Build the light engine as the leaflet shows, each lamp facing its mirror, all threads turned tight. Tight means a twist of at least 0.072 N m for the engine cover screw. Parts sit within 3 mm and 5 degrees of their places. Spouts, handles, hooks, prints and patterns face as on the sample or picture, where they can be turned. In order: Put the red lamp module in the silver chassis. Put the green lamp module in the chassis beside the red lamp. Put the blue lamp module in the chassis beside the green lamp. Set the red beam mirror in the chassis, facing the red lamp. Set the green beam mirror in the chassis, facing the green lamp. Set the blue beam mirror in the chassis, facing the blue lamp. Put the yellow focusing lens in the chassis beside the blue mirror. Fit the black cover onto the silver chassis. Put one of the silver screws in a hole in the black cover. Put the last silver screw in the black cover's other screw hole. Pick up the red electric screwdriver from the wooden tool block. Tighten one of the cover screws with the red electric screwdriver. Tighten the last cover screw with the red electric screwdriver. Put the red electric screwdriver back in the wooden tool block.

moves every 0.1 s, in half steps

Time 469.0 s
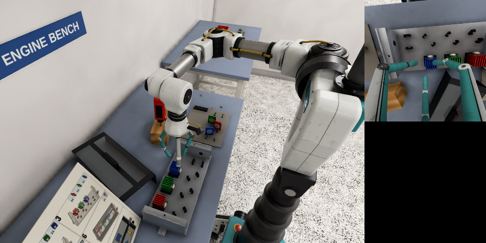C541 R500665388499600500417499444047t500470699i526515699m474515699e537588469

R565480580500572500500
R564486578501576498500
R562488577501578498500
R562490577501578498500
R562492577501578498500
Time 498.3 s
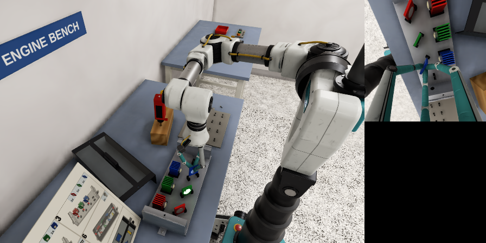C541 R514666377500600500457500590002t500489699i505502698m495503698e533592463

R501500498
hold
hold
R501500498
R499504502499502498500
R498508501497504497500
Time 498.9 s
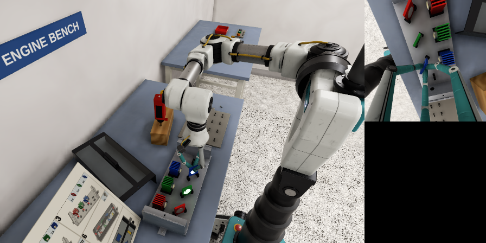C541 R514667377500600500457500590002t500489699i505502698m495502699e534593464

R499510502
R500512500
R501512498i493489495m507489495
R501512496
R501512496
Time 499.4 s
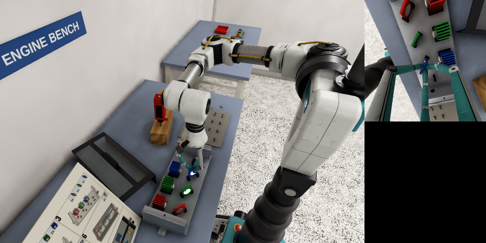C541 R513670378501600498459502591002t500488699i505502698m495502698e535594464

R501514496
R501514498
R501514498
R501510498
hold
